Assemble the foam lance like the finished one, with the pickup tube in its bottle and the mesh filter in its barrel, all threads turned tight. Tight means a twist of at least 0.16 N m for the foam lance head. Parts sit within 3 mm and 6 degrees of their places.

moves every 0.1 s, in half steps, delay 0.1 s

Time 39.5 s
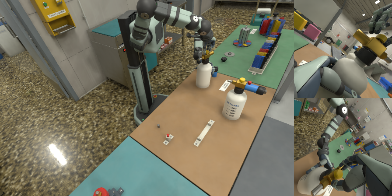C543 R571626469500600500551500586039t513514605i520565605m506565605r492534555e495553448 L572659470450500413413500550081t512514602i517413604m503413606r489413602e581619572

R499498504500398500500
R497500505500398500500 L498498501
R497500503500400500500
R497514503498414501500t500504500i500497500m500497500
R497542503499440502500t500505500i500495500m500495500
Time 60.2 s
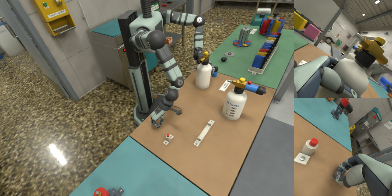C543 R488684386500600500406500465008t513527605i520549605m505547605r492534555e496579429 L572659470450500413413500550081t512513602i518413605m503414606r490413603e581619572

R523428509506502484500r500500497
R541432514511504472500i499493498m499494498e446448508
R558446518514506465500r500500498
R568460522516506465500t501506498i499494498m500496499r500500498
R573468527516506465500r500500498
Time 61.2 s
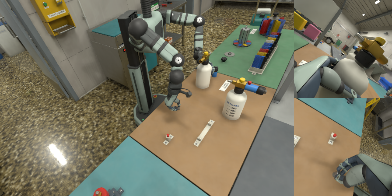C543 R522661398552582522419556482006t513529604i520548605m505546605r492535548e476567430 L572659470450500413413500550081t512513602i518413605m503414606r490413603e581619571

R569484544523506469500t501508498r500501499
R568484548523506469500 Lt501472505
R565482553525504469500t501509498
R562480556525504471500
R557478560525502471500t501509497
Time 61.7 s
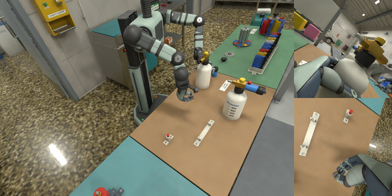C543 R539657409572561534436577498006t513529604i521548605m505546605r492536548e470573427 L572659470450500413413500550081t512513602i518413605m503414606r490413603e581619571

R551478563526502473500i498494498r499501499
R545474569528500472500m500497499
R537470573528500472500
R528466577528498472500m500497498
R518464578528498474500t501509497i499493497
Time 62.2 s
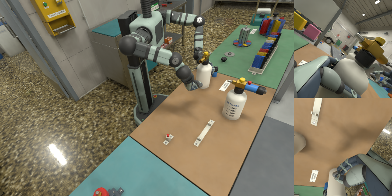C543 R552649427584531545457588520006t513529604i520549605m505546605r491537547e461584423 L572659470450500413413500550081t512513602i518413605m503414606r490413603e581619571

R508464579529496476500
R501462576529494476500t501510497
R494464572527494476500i498493498
R489468561522494482500e466566496
R489476546515496486500e475550500
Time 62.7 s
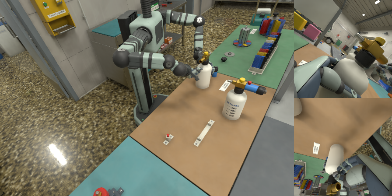C543 R554639447585500553475588541006t513529604i520549605m505546605r491537547e451599422 L572659470450500413413501550081t512513602i518413605m503414606r490413603e581619571

R491484529510498491500e486528502
R496490516505498495500
hold
hold
hold
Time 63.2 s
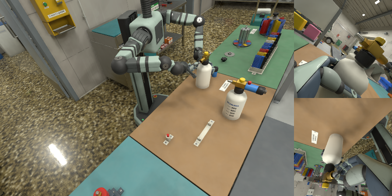C543 R552636452584491554479586546006t513529604i520549606m505546605r491537547e448604422 L572659470450500413413500550081t512513602i518413605m503414606r490413603e581619571

hold
hold
R497498503
hold
Lt502472505i499512502r500503500
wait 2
R503498503499498504500
R509496504500494506500
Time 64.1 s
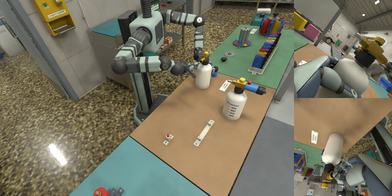C543 R553636452583493555477586545006t513529604i520549606m505546605r491537547e449602422 L572659470450500413413501550081t513513603i517413605m503414606r490413603e581619571

R508498506
R503500510
R499500511
R499500513t500510497i499492497m500497500
R499500513
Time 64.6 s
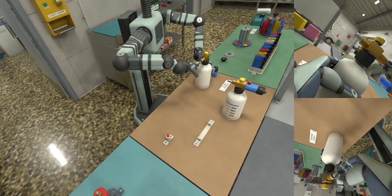C543 R554636454583494556476586545006t513529604i520549606m505546605r491537547e452599421 L572659470450500413413501550081t513513603i517413605m503414606r490413603e581619571

R499500511498498501500
R502498506497490503500
R507496502493482506500
R511494501492478508500
R511494503494480508500
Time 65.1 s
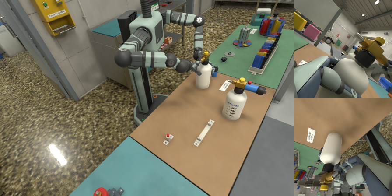C543 R555636455576499565468586539005t512529604i521548605m505546606r491537547e459591421 L572659470450500413413501550081t513513602i517414605m503414606r490413603e581619571

R512496507495484505500
R511496510496490501500
R506498507498496501500
hold
hold
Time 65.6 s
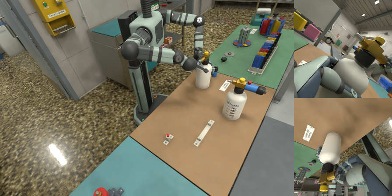C543 R557636456570503571463586534005t512529604i520548605m505546606r491537547e465586422 L572659470450500413413501550081t513513603i517413605m503414606r490413603e581619572

R497498503501500502500t501508498i498494498 L499498502499500498500t500479504i500509502m500513500
Rt500503499i499498499m500499499 Lt500493502i500503501m500504500r500501500
R499498502500500500500t500499500i500501500m500501500 Lt500501500i500499500m500499500r500499500
R499498502499500498500 L499498502501500502500
Rt500499500i500501500m500501500 Lt500500499m500499500r500499500
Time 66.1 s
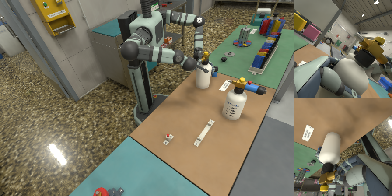C543 R557636456570503571462586534008t512527604i520550605m505547606r491537547e465586422 L572659470450500413413501550081t513515602i517411604m503412606r489412603e581619571

Rm500502500 L499498502501500502500t500500499i500499500m500499500r500499499
Rt500497500i500503500m500504500 Lt500502498i500498499m500497498r500497498
R496498499t500494500i500507500m500509500r500499502 L502500506t500506496i500493496m500493496r500492496
R479496483498500499500t501494500i500507500m500509500r500499504 L513500528t500508495i500487492m501490494r500489495
R462494466r500499504 L522500546t500505497i501485490r500492496
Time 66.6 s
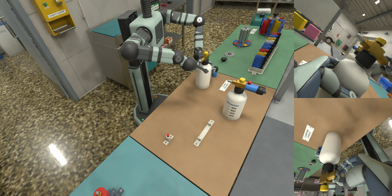C543 R556636454570503571463586534021t512522604i520556605m505555606r491536549e463586422 L573659472450500413413500550081t513520597i517406602m503405602r489405599e582619573

R471494475498500501500t501499500r500499505e479508499 L518498539t500501500i501493495
Rr501499504e497516497 Lt501499501i500501499m500498499r500498499
Rr501499504e505522495 Lt500499501r500499499
Re505522495
Re503518495
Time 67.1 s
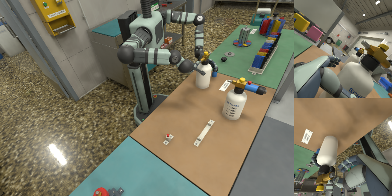C543 R552636450570503571462587533024t513521604i520558605m505558606r492534555e460591421 L576659476450500413413500550081t513521598i517400598m504401599r489400596e583618577

R497496503t500499500i500501500e503514497 L499498504
R495478497486496502500t500496500i500504500m500504500e508494498 L510498524
R493454487471492501500t500492500i500507500m500508500e516464506 L523498548
R494438485463490501500t500490500i500510500m500510500 L516488556
R494436485461490502500t500489500i500510500m500510500 L498476548
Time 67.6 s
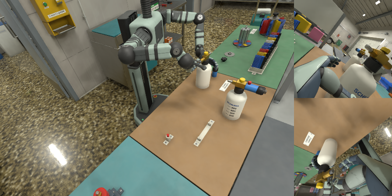C543 R551628448567516572461590517038t513514604i520565605m505565606r492534555e462586422 L579658483450500413413500550081t513521598i517400598m503401599r489400596e584616582

R496436485463488501500 L469490549
R498436484463486501500t500496500 L443514558
R505436488464484503500 L428534566
R511436493464484503500 L427538569
R520438499465482501500 L420530560e487558538
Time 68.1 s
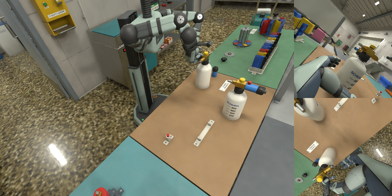C543 R551612443557541571459589481052t513507604i520571605m505571606r492534555e470565431 L565663498450500413413500550081t513521598i517400598m503401599r489400596e584621591

R528440503467480500500 L411516548e484558543
R540450510467480500500 L412488519e484548527
R551462520467480500500 L417462492e490532509
R555480527468478502500 L447464485e495516497
R558492533468476502500 L477482491e499506496
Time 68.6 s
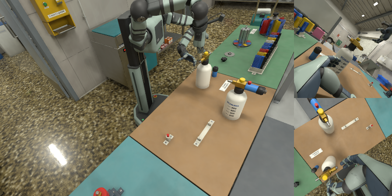C543 R564601447542565563467576444052t513507604i520571605m505572606r492534555e486549448 L544659502450500413413500550081t513521598i517400598m503401599r489400596e580632596

R560504538469476502500
R556510541471476501500
R554518542471476501500
R550524543471474501500
R551532545471474501500
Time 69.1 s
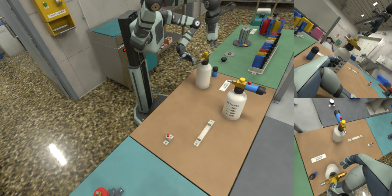C543 R577606456529580553480559422052t513507604i520571605m505572606r492534555e502547463 L544659502450499413413500550081t513521598i517400598m503401599r489400596e580632596

R549536545473474501500
R545542546473472501500
R543546547473470501500
R539550548474472503500
R537554548476472502500
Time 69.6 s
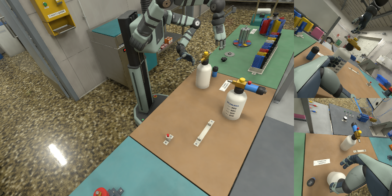C543 R590618468515592537501537407052t513507604i520571605m505572606r492534555e515550476 L544659502450499413413500550081t513521598i517400598m503401599r489400596e580632596

R535560549476470502500
R531566550476470502500
R525570549476470502500e545538540
R521576548478470502500e543542538
R512584546478470504500
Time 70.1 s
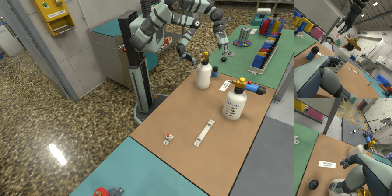C543 R598636480505598518527516405052t513507604i520571605m505572606r492534555e526559488 L544659502450499413413500550081t513521598i517400598m503401599r489400596e580632596

R503588545478470504500
R494586539480472503500e531544525
R486578533484474502500e531546507
R485560522488480501500e526542495
R489538513492488500500e519532493
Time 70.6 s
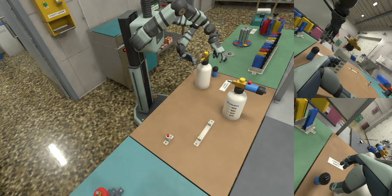C543 R597658490499600502549502413052t513507604i520571605m505572606r492534555e534570494 L544659502450499413413500550081t513521598i517400598m503401599r489400596e580632596

R493518506e511520495
hold
R498500499
R498498499
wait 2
L498500499
R497498497
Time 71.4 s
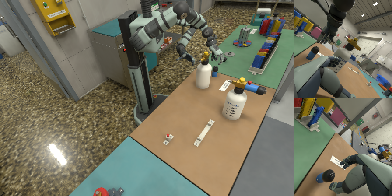C543 R597660490499600500551501414052t513507604i520571605m505572606r492534555e535572493 L544659502450499413413500550081t513521598i517400598m503401599r489400596e580632596

R497498495
L498500499
hold
hold
R498522499
R498546499
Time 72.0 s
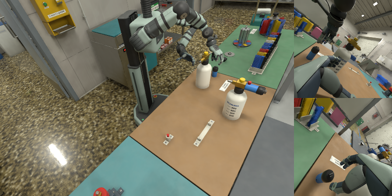C543 R597660490500600500550500414052t513507604i520571605m505572606r492534555e535573493 L544659502450499413413500550081t513521598i517400598m503401599r489400596e580632596

R499556498499498498500 L498500499
R499554498t500502500i500498500m500498500e517542495
R498542499t500506500i500495500m500495500e515538494
R498526499m500495500
R498512501t500505500i500495500m500494500
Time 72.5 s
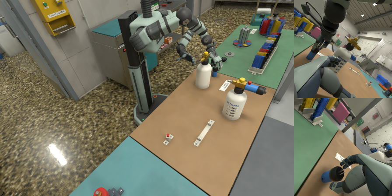C543 R597674489500600500551500414045t513510605i520568605m505568606r492534555e539582492 L545659502450499413413500550081t513521598i517400598m503401599r489400596e580632596

R496504501t500504500i500495500m500494500
Rt500504500i500495500m500494500
Rt500504500i500494500m500494500
Rt500504500i500494500m500494500
Rt500501500i499499500m500498499
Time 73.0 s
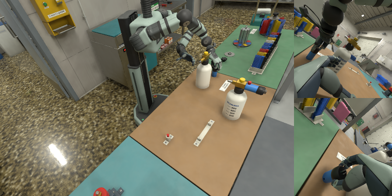C543 R597675490500600500551500414034t513515605i521561606m505561606r492534555e539582493 L544659502450499413413500550081t513521598i517400598m503401599r489400596e580632596

Rt501510498i499497499m500496498r500500499
Rt501519496i499493498m500493497r500500497
R499494498t502523494i499490497m500490496 L504500499t500502498i500498499m500497498r500498499
R506464498504502499500r500500498 L533502493502500499500t500506496i500495496m500494496r500494496
R512432499508502498500i499488497m500488496r500500498 L568506491502502499500i500495496
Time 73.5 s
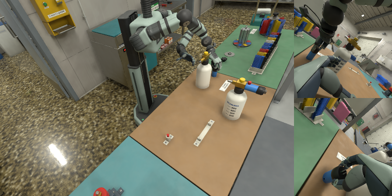C543 R597674490500600500551500414031t513516604i520560605m505560605r492534553e539580492 L546660502450499413413500550081t513522597i517399597m503399598r489399595e581630596

R522410490514502496500r500500498 L581514502502502499500
R526402481519504495500t501522494r500500498 L578522513502500501500
R519402460526508495500 L562518500m500499499
R502406444528510497500r500500498 L550508479t500500499
R485414427532512498500 L546494453499498498500
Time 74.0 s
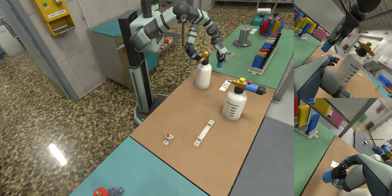C543 R603650485504598517547513413031t512516604i521560605m505560605r492534550e531567480 L565663502449500414414499551081t513527594i518395594m503394595r489394592e583623598

R476424422532516498500 L548486440
R467434422532518498500t502522494r500501498 L546480438
R460444426532518496500 L540482448500498500500
R455450429534518495500 L530486463
R451456432534518495500 L519490477
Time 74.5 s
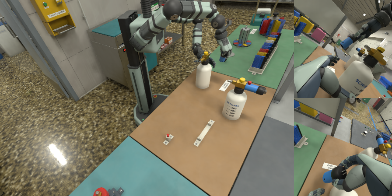C543 R596632466512589544535538414031t512516604i521560605m505560605r492535547e514560456 L578660487450500413413500550081t513527593i518395594m503394595r489394592e584620589

R450462434531520494500t503522494r499501500 L508494490
R447466439531520492500
R444472442530520490500
R440474445530520490500e423530433
R437478448530520488500
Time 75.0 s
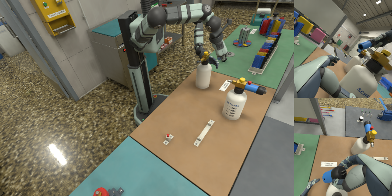C543 R583623449527571565524560424031t513516604i521560605m505560605r491536547e493563437 L579659485451500413413500549081t513527593i518395594m503394595r489394592e584619588

R434484451530518488500
R429492456529518486500
R426498463527520485500
R424510476527520485500
R423522489528518482500
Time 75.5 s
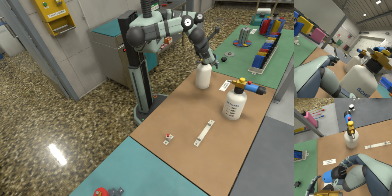C543 R565620438548547574521576439031t513516604i521560605m505560605r491536547e466579424 L579659485451500413413500549081t513527593i518395594m503394595r489394592e584619588

R427534504526518481500
R434542517524518481500
R444544525522516482500
R458540528521514484500
R471532522515510488500
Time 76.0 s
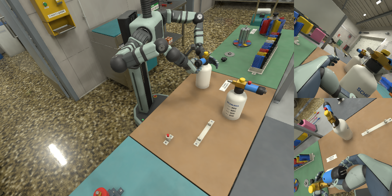C543 R549629440565520573526585454031t513516604i521560605m505560605r491536547e444610424 L579659485451500413413500549081t513527593i518395594m503394595r489394592e584619588

R481520515508506492500
R490508509503502497500
R495502505
hold
hold
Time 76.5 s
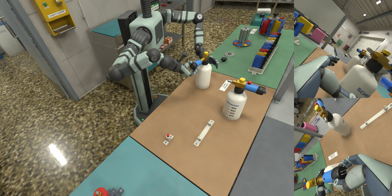C543 R545633443569512572528586458031t513516604i521560605m505560605r491536547e440617426 L579659485451500413413500549081t513527593i518395594m503394595r489394592e584619588

hold
hold
R499498504 L499498504
L500498506
R499498504
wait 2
L483500475
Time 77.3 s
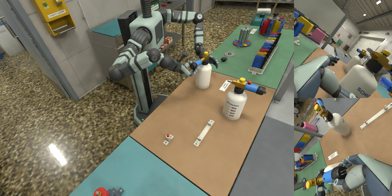C543 R546633443569512572528586458031t513516604i521560605m505560605r491536547e440617426 L579659485451500413413500549081t513527593i518395594m503394595r489394592e584619589

L470500448
L460500434498500499500
L463498437i500501500m500502501r500502502
L471498454t500496503i500504503m500505504r500506504
L483498473t500493505i500507506m500508506r500509506
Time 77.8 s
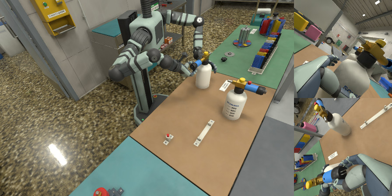C543 R545633443569512572528586458031t513516604i521560605m505560605r491536547e440617426 L571659470451500413413500549081t513526594i517397594m503396596r489396594e581623576

L491498490t500490507i500510507m500510507r500511506
Lt500492505i500511507m500511506r500511506
Lt500494504i500511506m500511505r500511504
Lt500495502i500511504m500511502r500509502
Lt500501500i500501500m500504501r500503501
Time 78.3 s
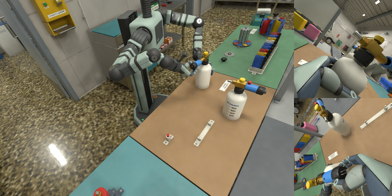C543 R546633443569512572528586458031t513516604i521560605m505560605r491536547e440617426 L570659469451500413413501549081t512516601i518410604m504412605r489412602e581623574

Lt501505497i500501500r500501500
Lt501486504i500503501m500502500r500502501
Lt500474506i500511503m500506501r500503501
Lt500468506i500515504m500508501r500504501
Ri498489498m500489497 Lt500473504m500509501r500505501
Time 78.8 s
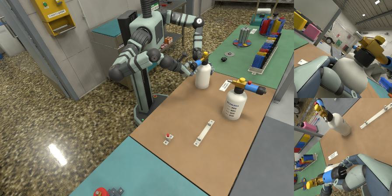C543 R545633443569512572528586458031t513516604i521560605m505560605r491536547e440617426 L570659469451500413413501549081t513510603i518413604m504413605r489413602e581623574

Lt501473504i499515503m500511500
Li499515503m500510500r501505501
Lt501476503
Lt500481503i500510503m500507501
R497500505501502498500 Lt500487503i500506502m500505501
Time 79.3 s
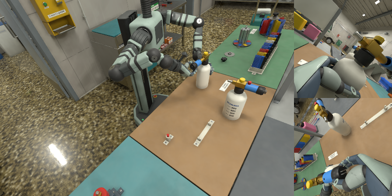C543 R546633443569512572528586458031t513517604i521560606m505560606r491536547e440617426 L570659469451500413413501549076t513505605i517416606m503417606r490417603e581623574

R496504509501504498500 Lt500490502i500505501m500504500r500501500
R499504513501504498500 Lt500484503i500511503m500505500r500502500
R504500515 Lt501478503i499514503m500506500
R508498514 Lt501476503i499514503
R507500513 Lr500503500
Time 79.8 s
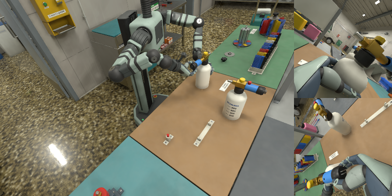C543 R546634445570511570529586458031t513517604i521560606m505560606r491536547e440618426 L570659469451500413413501549081t512509604i517414605m503417606r490416603e581623575

R504500509
R502502508
R502502508
R502502508
R502502508501500498500
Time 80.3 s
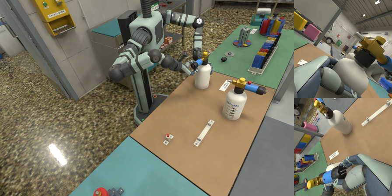C543 R548635447570510570529586458031t513517604i521560606m505560606r491536547e440617426 L570659469451500413413501549081t512511603i517414605m503416606r490416602e581623574

R502504508507502494500
R504506507510502491500
R507506511510502489500
R510504514508502492500
R514502521505502495500
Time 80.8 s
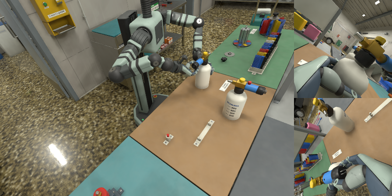C543 R550636449572500570535587465031t513517604i521560606m505560606r491536547e439621427 L570659469451500413413501549081t513513602i517412605m503414606r490415602e581623574

R518500522
R518498522501500498500
R513498517 Lt502472505r499505501
hold
hold
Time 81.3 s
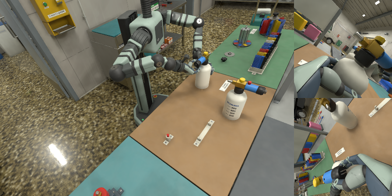C543 R554636453572498569536587466031t513517604i521560606m505560606r491536547e441617425 L571659469451500413413501549081t513514602i517411604m503414606r489414602e581623575

hold
R499498504501500502500t501511498i499494499m500494499
Rt500499500i500499500m500499500
Ri500501500m500501500
R499498502499500498500 Lt500472505
Rt500501500i500502500m500501500
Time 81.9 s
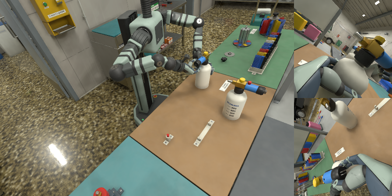C543 R554636453572498569535587466034t513514604i521561606m505561606r491536547e441617425 L570659469451500413413501549081t513514602i517412604m503414606r489414602e581623574

R499498502t500499500m500501500
R499498504498500501500t500496500i500505500m500505500
R496498499t500493500i500508500m500510499r500499504
R477498481i499507500m500509499
R457498462t500497500m500504499r500499505
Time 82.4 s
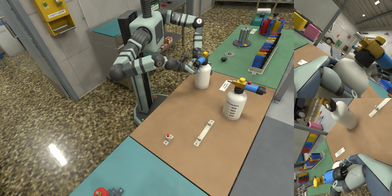C543 R553636452572499569535587465046t513510604i521568606m505569606r491535549e440619426 L570659469451500413413501549081t513514602i517412604m503414606r489414602e581623574

R451498447494494500500r500499504
R455498437487486499500t500504500i500499500m500498500r501499504
R462502431478482502500t500507500i500495499m500495500
R467510428472482503500t500510500i500492499m500492500
R471516429466482505500t500504500i500493500m500490500
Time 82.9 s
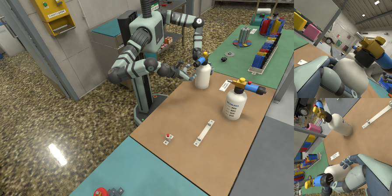C543 R541637436565507576539582459042t513513605i520567605m505568605r492534555e436621428 L570659469451500413413501549081t513514602i517412604m503414606r489414602e581623574

R472520433464486505500t500504500i500495500m500495500
R474522441464488505500t500503500i500496500m500495500
R478520446464488505500t500504500i500497500
R476520448463488508500m500498500 Lt500473505
R477518450463488508500t501510498i499495499m500495499r500500499
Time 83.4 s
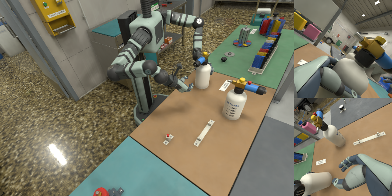C543 R534644418554535577542568440027t513519605i520559605m505559605r492534555e439615426 L570659469451500413413501549081t513514602i517412604m503414606r489414602e581623574

R478518454465488507500t500502500i500499500m500499500r499500500
R478518454465488507500t500498500m500501500
R476518457463488508500r500500501
R476516457465488507500
R474516457465486507500
